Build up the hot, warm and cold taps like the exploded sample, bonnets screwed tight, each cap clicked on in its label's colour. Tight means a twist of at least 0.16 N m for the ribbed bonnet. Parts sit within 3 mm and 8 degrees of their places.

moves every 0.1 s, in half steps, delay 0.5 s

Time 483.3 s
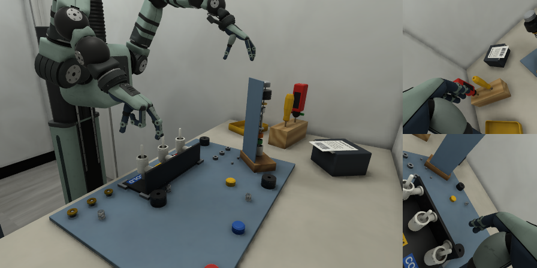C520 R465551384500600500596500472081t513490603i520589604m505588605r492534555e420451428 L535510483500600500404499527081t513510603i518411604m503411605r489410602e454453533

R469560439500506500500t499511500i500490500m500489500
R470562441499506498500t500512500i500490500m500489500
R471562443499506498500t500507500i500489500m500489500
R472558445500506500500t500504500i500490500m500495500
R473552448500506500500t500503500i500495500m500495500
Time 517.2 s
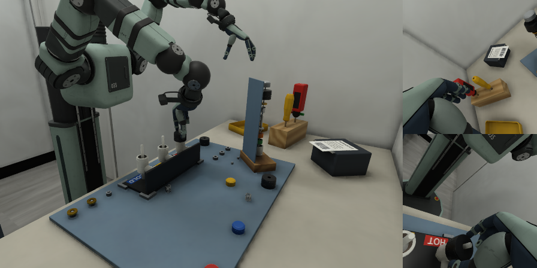C520 R486564418501600500457500590027t513512604i513566606m505537562r492534555e439475401 L535510483500600500404499527081t513510603i518411604m503411605r489410602e453453533

hold
R498500501
R498500501
hold
hold
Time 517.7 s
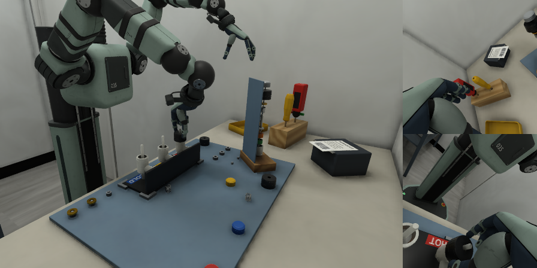C520 R486563418500600500450500587027t513512604i513566606m505537562r492534555e441475403 L535510483500600500404500527081t513510603i518411604m503411605r489410602e453453533

R499500503t500503500i500497500
Rt500505500i500495500
Ri500495500
R496500502t500501500i500498500
Rt500505499i501494499m500500499r500500499
Rt500507499i501492499m500500497r500500497
Rt500508499
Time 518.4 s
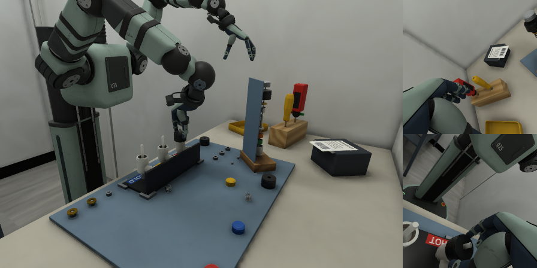C520 R486564418500600500450500587025t513513604i513565606m505537562r492534555e441476403 L535510483500600500404499527081t513510603i518411604m503411605r489410602e453453533

R498498501500506500500i500492499m500500497
R498498501500544500500m500500497r500500498
R498498501500586500500r500500498e442490443
R498498501500606500500m500500497r500500498
R498498501500608500500
R498500501500610500500t502507499i501493499r500501498
R498500501500610500500t503506499i501494499m500501499
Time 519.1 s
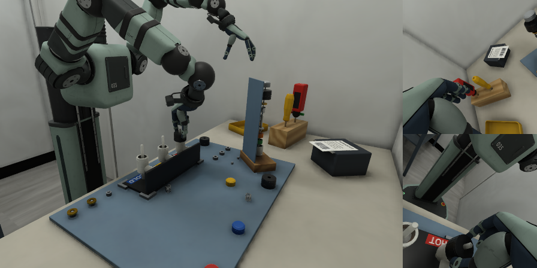C520 R486564418500600500452500588020t513516604i513561606m505537559r492534552e441476402 L535510483499600500404499527081t513510603i518411604m503411605r489410602e453453533

R499498503500608500500
R499500503500608500500
R499500503500608500500m500500501
R499498503498608501500t503507499e519468551
R499500503498600501500i500493498m500499500e537480549
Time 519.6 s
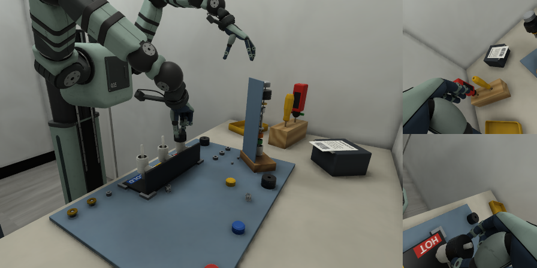C520 R486564418500600500542500591020t511517604i512561606m505537555r492535550e422471390 L535510483500600500404499527081t513510603i518411604m503411605r489410602e454453533

R499500503498594501500m500500499e555484560
R499498503498590501500
R499498503497590499500
R499498503497594499500
R499498503500600500500
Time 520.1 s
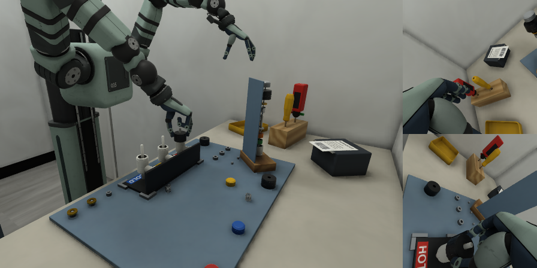C520 R486564418499600500599501512020t512517604i513561606m505537555r492535549e417463395 L535510483500600500404499527081t513510603i518411604m503411605r489410602e454453533

R499498503500606500500e556526577
R499498503500610500500
R498500501500612500500
R498498501500610500500
R499498503500608500500
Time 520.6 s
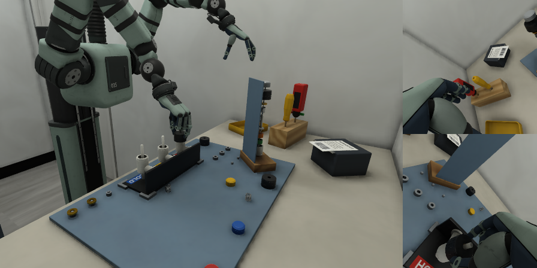C520 R486564418500600500573500432020t514517604i512561605m505537554r492535549e432459420 L535510483499600500404499527081t513510603i518411604m503411605r489410602e454453533

R498500501502610499500t500507499i501493499
R498500501502610499500e542552513
R498500501502608499500e535546514
R498498501500596500500
R496498502501558502500
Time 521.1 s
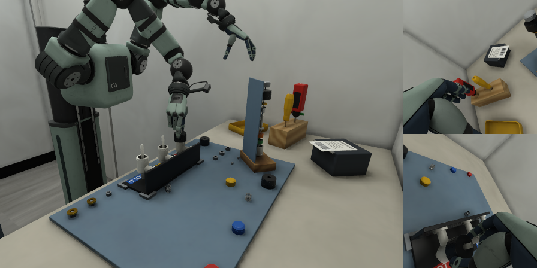C520 R486564418500600500471500404020t513517604i512561605m505537554r492535549e448471436 L535510484500600500404499527081t513510603i518411604m503411605r489410602e454453533

hold
R496498502502502499500
hold
hold
Rt501504499i501495499
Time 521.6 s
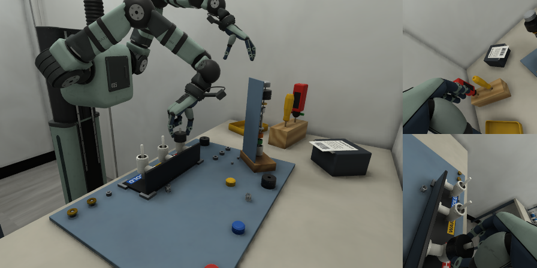C520 R486564418500600499407500463020t512517604i512562605m505537554r492535549e456480437 L535510483500600500404500527081t513510603i518411604m503411605r489410602e453453533

R498496501t500501500i500498500
Rt500499500i500501500
hold
R496498502t500499500i500501500
R496500502500492500500t500499500
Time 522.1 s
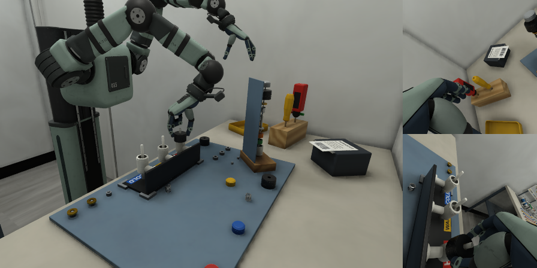C520 R486564418500600500404500471020t512517604i512562605m505537554r492535549e456481436 L535510483499600500404499527081t513510603i518411604m503411605r489410602e453453533

R497500499498454501500t500496500i500503500
R497498499497414499500e473460528
R496498502499396498500
R496498502500392500500m500499503r500499502
R497498499500392500500m500500505r500499504
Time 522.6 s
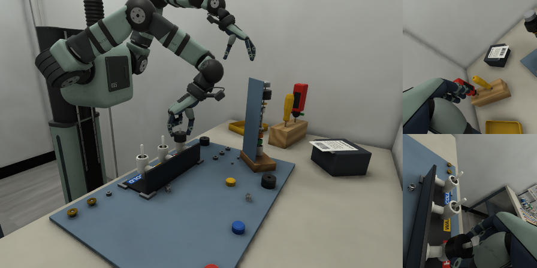C520 R486564418500600500404500471022t512516604i512564605m505537554r492535549e456481436 L535510484499600500404499527081t513510603i518411604m503411605r489410602e453453533

R499498498499392498500m500500505r500499505
R500500500499392498500m500500505r500500504
R498500501500392500500r500500503
R498498501500392500500
R499498498501392497500m500500501
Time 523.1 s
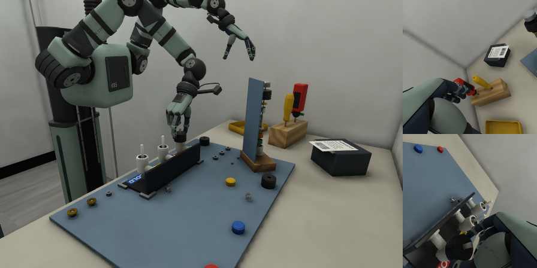C520 R486564418499600500459500409027t512512604i512567605m505537556r492535550e448471441 L535510484499600500404499527081t513510603i518411604m503411605r489410602e453453533

R499498498502396499500
R499498498502404499500
R498500501499406498500
R498498501499406498500
R497498499500406500500
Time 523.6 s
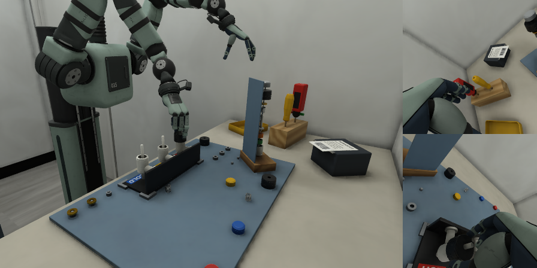C520 R486564419499600500557500418027t512512604i512567605m505537562r492534555e435459436 L535510484499600500404499527081t513510603i518411604m503411605r489410602e454453533

R499498498500400500500
R500500500499396498500
R498500501499392498500
R498498501500392500500
R499498503500390500500
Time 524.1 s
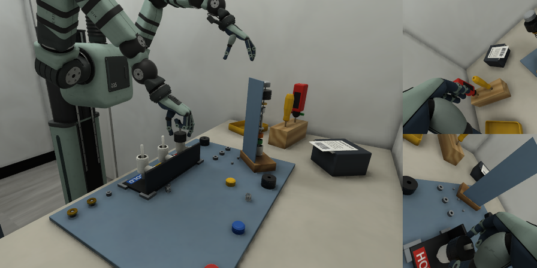C520 R486563418500600500600500493027t512512604i512567605m505537562r492534555e421458407 L535510483499600500404499527081t513510603i518411604m503411605r489410602e454453533

R499500503499390498500
R496500502500392500500
R496498502498392501500
R497498504498392501500
R497498504500404500500
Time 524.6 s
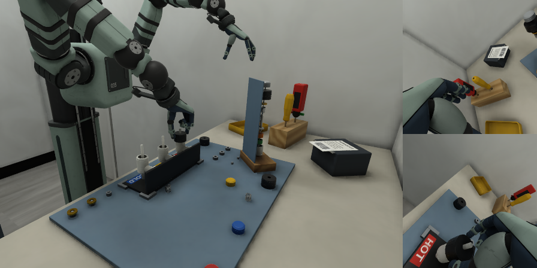C520 R486564418500600500560500580027t512512604i512567605m505537562r492534555e418469389 L535510483500600500404500527081t513510603i518411604m503411605r489410602e454453533

R497498504501448502500
hold
hold
R496500500500500500500
R498500501
